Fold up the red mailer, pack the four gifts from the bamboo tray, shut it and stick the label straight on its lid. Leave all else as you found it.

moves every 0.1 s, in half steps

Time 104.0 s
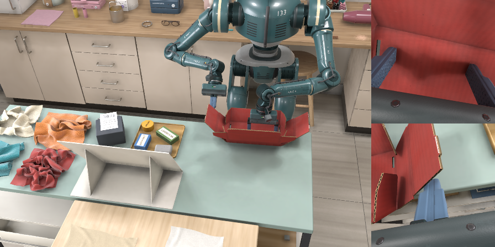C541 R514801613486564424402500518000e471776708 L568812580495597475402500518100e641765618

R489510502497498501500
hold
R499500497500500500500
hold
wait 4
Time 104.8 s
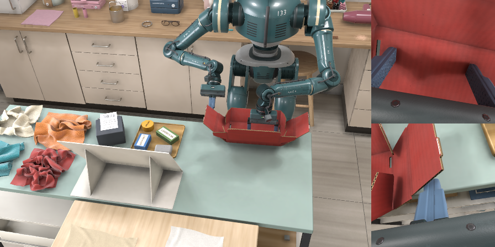C541 R513802613487563424401500517000e470775710 L568812580495597475402500518100e641765618

R469506504503500499526e475468510 L502480504
R438508507506500499500e454438520 L502444504
R420500498511500498500e450426510 L500414500500502500500
R425488479517500497500e462438489 L504410501501508498500
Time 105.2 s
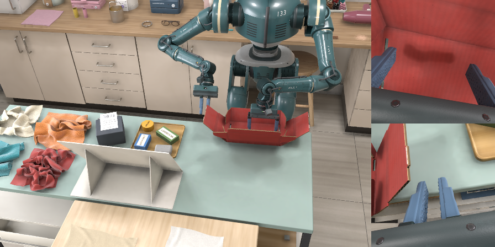C541 R503802613487566426401500517021e463765712 L568802580495597476402500519100e641762615

R442482450516500498500e482474462 L517422499503530495500
R462484430511500498500e502508442 L532436502504556491500
R482488419508500498500e517530427 L544460502506576487500
R490488421507500500500 L548478503509586487500
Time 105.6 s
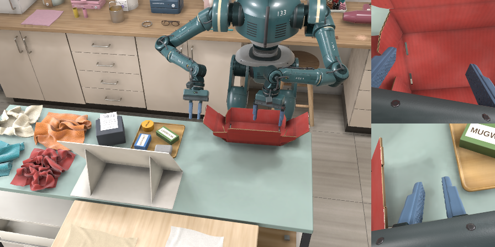C541 R494799599488573433402500517026e462764701 L574788581493598481415504552100e647754612

R495494449 L550492504509590487500
R499498480 L550498504509590487500
L549498506507590486500
L550500504507588486500
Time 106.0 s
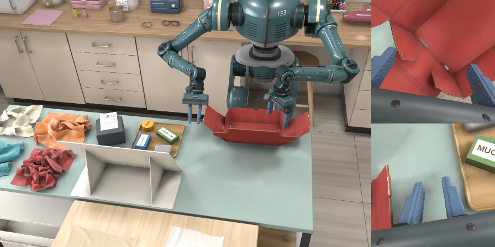C541 R494798593488574434402500517026e464767695 L584787582494599491464506593100e656749612

L550500504507588486500
L546500504509584487500
L529500503505554492500
hold
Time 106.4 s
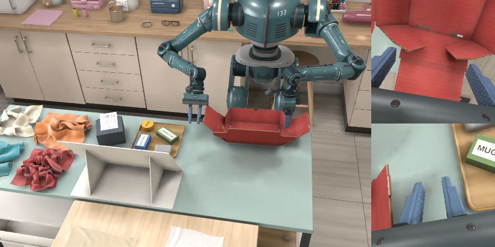C541 R494798593488574434402500517026e464767695 L593787583499600498517503599100e662746612

hold
L500500500500500500500
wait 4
R499500502
hold
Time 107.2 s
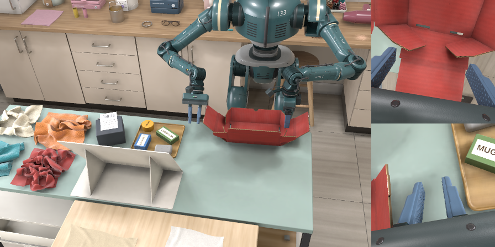C541 R494798593488574434402500517026e464767695 L593787583499600498520502598100e662746612

hold
hold
R503502499 L497518501500500500509
R504506498 L497536501
R505508496 L499544502500498500500
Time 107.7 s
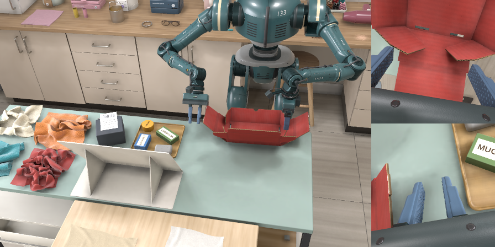C541 R494798593488574434402500517026e464767695 L593789583499600498520502598107e662748612

R508506496500498500513 L499540502
R520490494 L499526502
R533472493500500500525
R539460492
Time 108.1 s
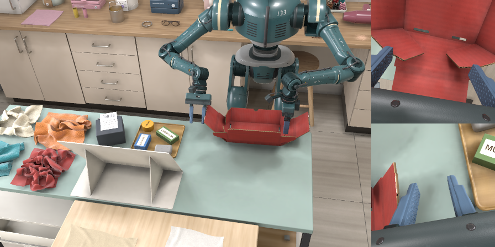C541 R498796592489574434401500517045e466769692 L593795583499600497519503598109e662749613

R537458491500500500511
R540460490
R544464491
R547472490
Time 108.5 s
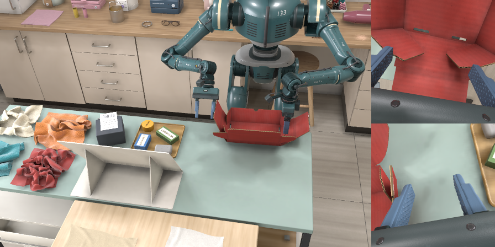C541 R507788590489574434401500517056e470771684 L593795583499600498519503598109e662749613

R550480490 L499512502500500500486
R553486489 L497512505
R553490489 L494512506498500499477
R533494493 L493512507
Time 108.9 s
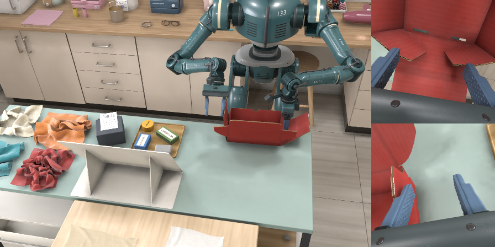C541 R518784589489574434401500517056e476774675 L592795583500600497519503598086e662750613

L491512506499500502481
R501500498 L493514507
L493514507500500500483
L493516507
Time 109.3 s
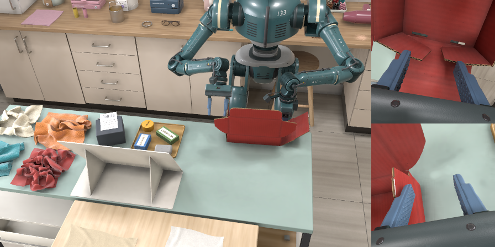C541 R519784588489574434401500517056e477774674 L591796584499600495518505598058e661750613

L491516506501500498485
L491518506503500499500
R503502499 L494518506506498499487
R518502495 L494520506508498498500
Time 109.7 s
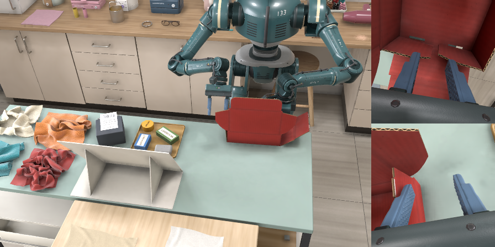C541 R519784588489574434401500517056e478774674 L589798585499600497518504598034e660751613

R536504493 L493518503508498498500
R543508490 L493518503
R543514490e525508476
R542522491
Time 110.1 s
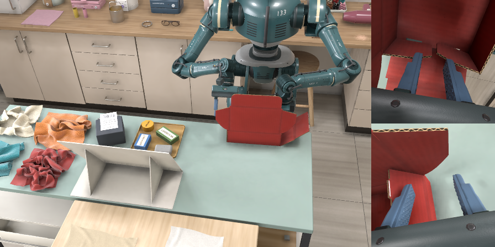C541 R527785587488574434401499517056e483776670 L588798585500600499517501599031e658751613

R539528492
R530536494
R525542495 L502516501501500498505
R517548497 L503514499500500500500
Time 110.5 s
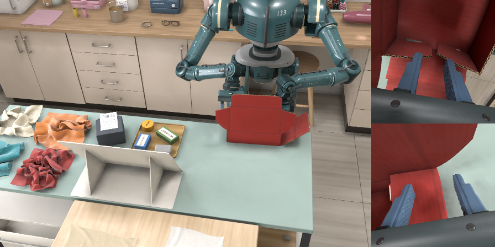C541 R533792586488574433401499517056e487779669 L588798586500600499517501599032e658752613

R507548497501500498492 L506512499498500499500
R496550499
R490548501503500499482
R487544501 L503514499
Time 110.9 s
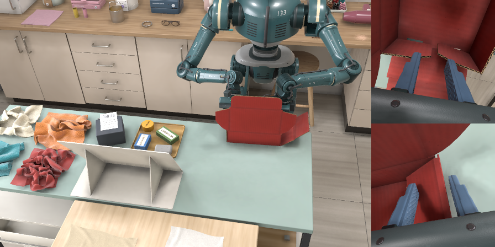C541 R534800586489574433401500517044e488781672 L588798585499600498517502599035e659751613

R486540503502500501485
R489536502
R487526501502500501497
R486514500
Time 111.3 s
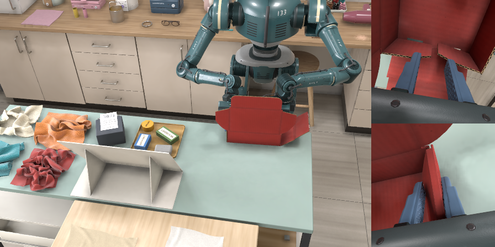C541 R533806586490573433401501516025e487782675 L589798585499600498517502599035e658751613

R484504502503502502476
R486502500
hold
hold
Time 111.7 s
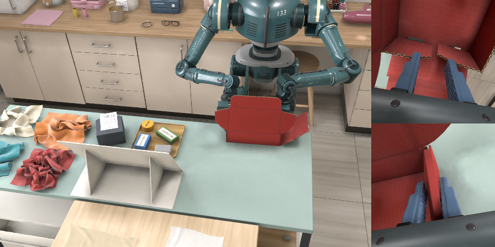C541 R532806586491574433401503516019e486782676 L588798585499600498517502599035e658751613

hold
hold
hold
R494504498503500507510
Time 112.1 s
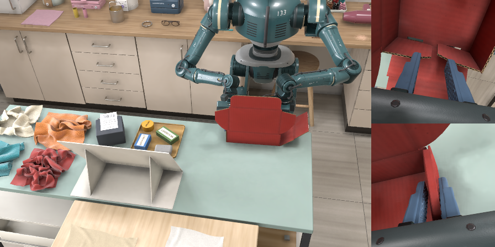C541 R532806586491574433401503516017e486782676 L588798585499600498517502599035e658751613

R494504498503500507505
hold
hold
hold
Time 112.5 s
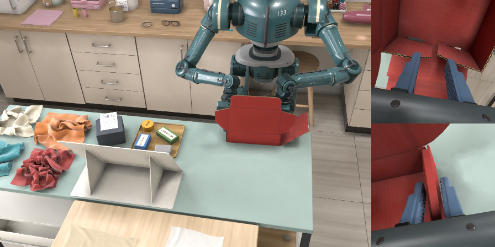C541 R532806586490574434401500516023e486782676 L588798585499600498517502599035e658751613

R498508499
R498514499
R497508498
R496500499
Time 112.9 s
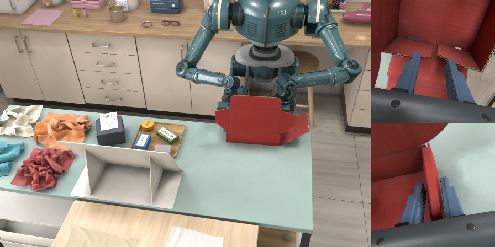C541 R532807586489574434401500516023e486782676 L588798585499600498517502599035e658751613

R497496498
R497498498500502500500
R497498498
R497500498500500500477
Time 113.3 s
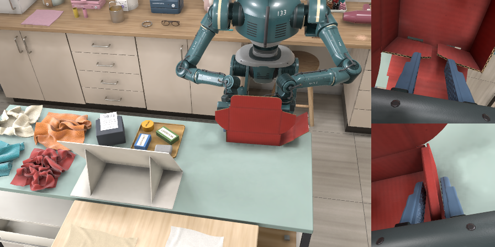C541 R532807586489574434401500516023e486782676 L589798585500600498517502599035e658751613

hold
hold
R496500499
hold
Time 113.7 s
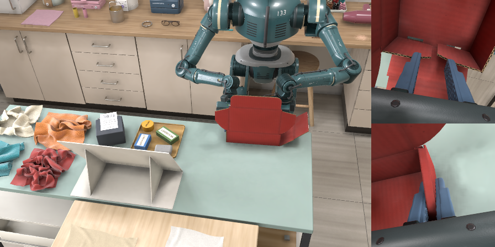C541 R531807586489574434401500517009e486782676 L588798585500600498517502599035e658751613

hold
R503508499e498496499
R503516499
R503522499
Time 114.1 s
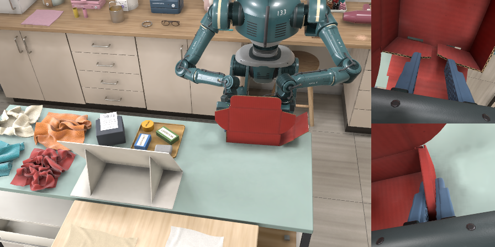C541 R531807586489574434401500517009e486782675 L588798585500600498517502599035e658751613

R503528499500500500507
R503530499
R503530499
R503528499
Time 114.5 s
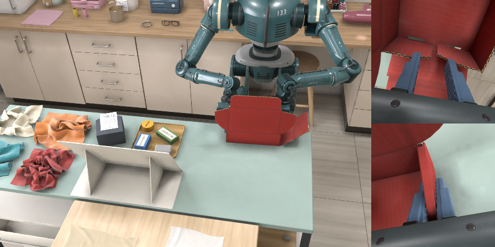C541 R531808586488574434401499517010e486782676 L588798585499600498517502599035e658751613

R503530499
R503530499
hold
hold
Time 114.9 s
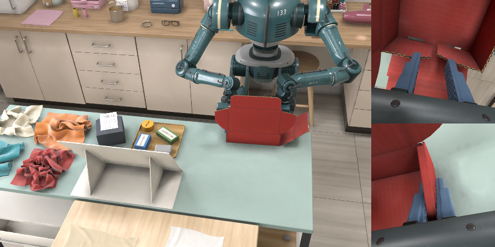C541 R531808586488574434401500517010e486782676 L588798585499600498517502599035e658751613

R503520499 L514466500500492500521
R503512499 L531422501497482505500e535466497
R501510498 L552408501482458512500e568464509
L573430502472434517500e589480528
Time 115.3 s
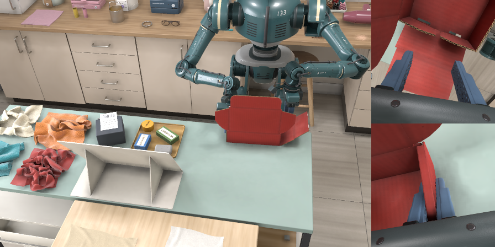C541 R531808586489575434401500516010e486782676 L597784586495599489495511599056e666747614

L581454501469422522500e598492543
L579470497471420526470
L576486490472422532500
L573500483473424537500
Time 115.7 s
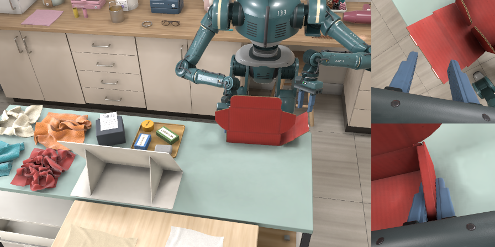C541 R531808586489575434401500516010e486782676 L611778586490593465445524580044e686746625

L569514476474426543500
L565524471475428546500
L559542462475430546500
L544560455477436542500
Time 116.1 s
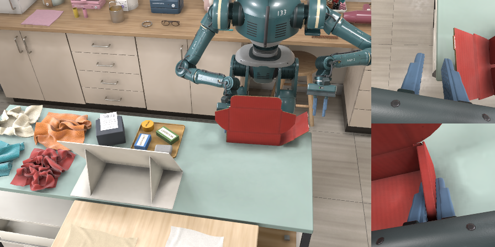C541 R531808586489575434401500516010e486782676 L626784579487578439405508531026e701748641

L515582448486458529500
L489592447494482513500
L483564467498494503500
L490526489
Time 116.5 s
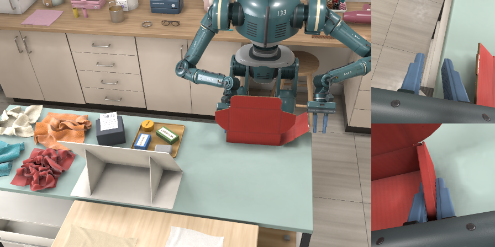C541 R531808586489575434401500516010e486782676 L626799570489574434401500517026e698756643

L497504498
hold
L496502499
L481498504e489502488
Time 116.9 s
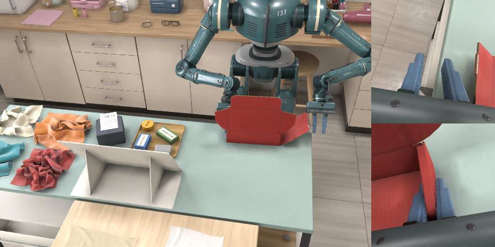C541 R531808586489575434401500516010e486782676 L625799570489574434401500517026e698757643

L467494507500498500511
L461480508
L464468507500500500524
L465460506
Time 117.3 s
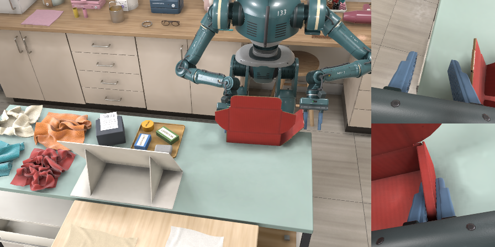C541 R531808586489575434401500516010e486782676 L618794572489574434401500516050e693759638

L463460505501500498511
L461464505
L456470505
L453476505
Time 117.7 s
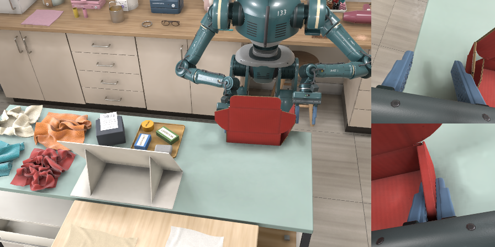C541 R531808586489575434401500517010e486782676 L610787573490574434401501516055e686760632

L448482509
L439488513
L432496515e445514471
L446496505e450510474
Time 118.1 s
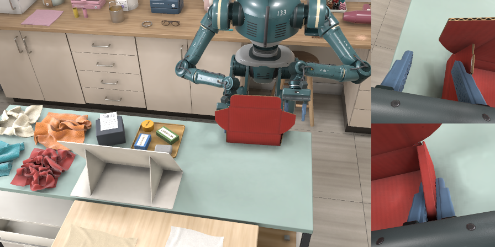C541 R531808586489575435401500516010e486782676 L598784575489574434401500516056e676762626

R503508499 L453502505e455508480
L455508506
L457514507
L458520509
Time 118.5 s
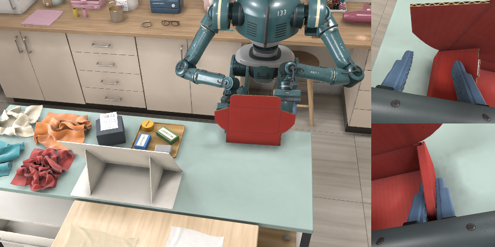C541 R531808586489575435401500517010e486782676 L590785576490574434401501516056e667765623

L461528508
L470536506
L478542505
L486546503
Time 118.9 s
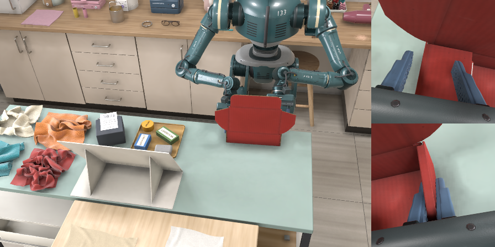C541 R531808586489575435401499517010e486782676 L583793577490574434401501516056e662768623

L494550501501500503492
L504550501
L511548498500500500480e517508511
L514542497
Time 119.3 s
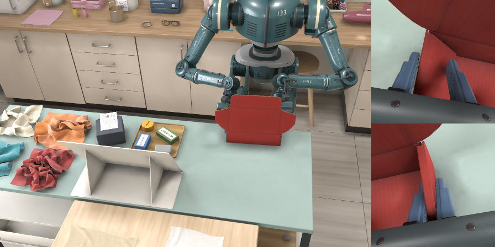C541 R531808586489575435401500516010e486782676 L584802577489574433401499516035e663771626

L514538497501500498486
L511534498
L511528498501500498496
L509508497
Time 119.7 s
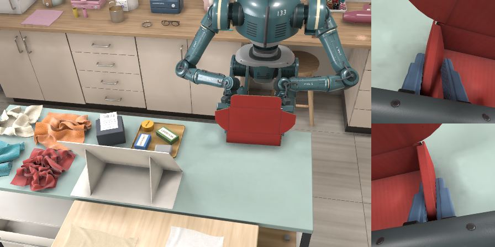C541 R531808586489575435401500516010e486782676 L585806577488573433401499516025e665773628

L509500497502498497490
L509498497502500497490
L507498497502500497490
L504500498501500496490
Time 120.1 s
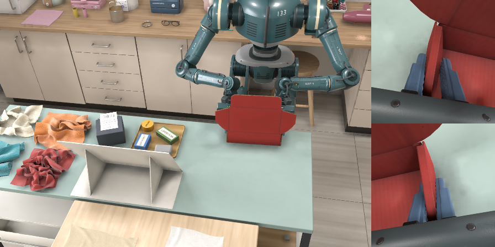C541 R531808586489575435401500516010e486782676 L586806577488574434401498516021e666772628

L504500498501500496490
L504502498501500496490
L502502497501500496490
L501502498501498496491
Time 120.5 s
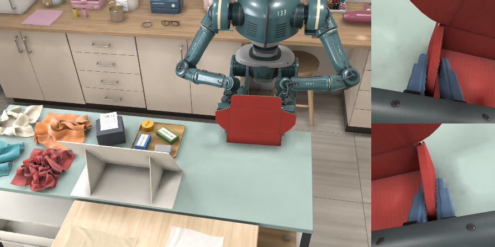C541 R531808586489575435401500516010e486782676 L586806577488574434401498516017e666772628

L501500498499498497505
L501502498499500497500
hold
hold
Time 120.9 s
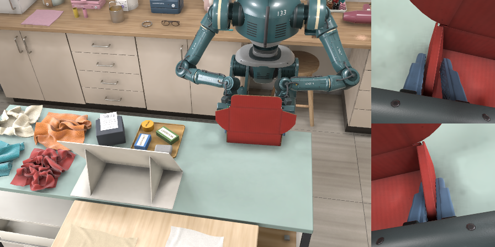C541 R531808586489575435401500516010e486782676 L586806577489574434401499516023e666772628

hold
L498508499
L498512499
L500506500
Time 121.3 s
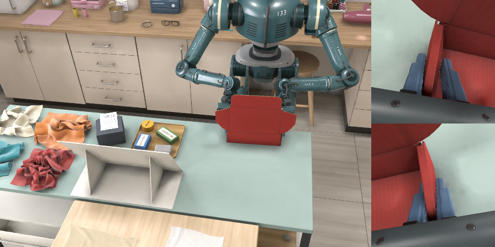C541 R531808586489575435401500516010e486782676 L586807577489574434401500516023e665773628

L502496501
L501494498500500500477
L501496498
hold
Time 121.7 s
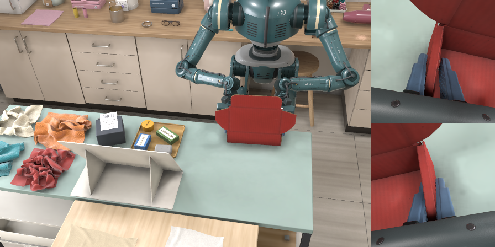C541 R531808586489575435401500516010e486782676 L586806577489574434401499516017e665772628

hold
hold
hold
L494508501
